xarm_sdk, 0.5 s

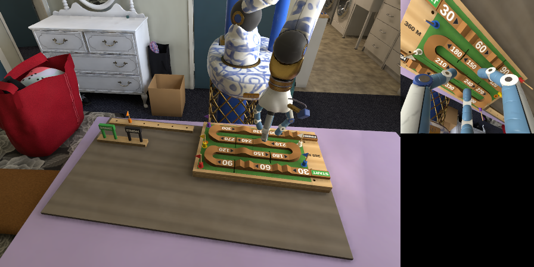R 448 66 133, 2 -2 -100, 13 -99 3, 45, tips 0 -31 147, 27 15 146, -27 15 147. Base. Camera 1018 -97 594, -76 -5 -65, -7 100 0
arm.set_servo_cartesian([448.5, 66.1, 133.4, 178.4, -1.1, 7.7])
arm.set_gripper_position(272)
arm.move_thumb(0.0, -30.8, 146.8)
arm.move_index(26.5, 15.4, 146.4)
arm.move_middle(-26.7, 15.3, 146.7)
base.move(0.0, 0.0, 0.0)

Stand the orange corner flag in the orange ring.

arm.set_servo_cartesian([404.5, -75.0, 133.1, 178.3, -0.3, 53.9])
arm.move_thumb(0.0, -30.4, 146.8)
arm.move_index(25.9, 14.9, 146.3)
arm.move_middle(-27.3, 15.5, 146.7)
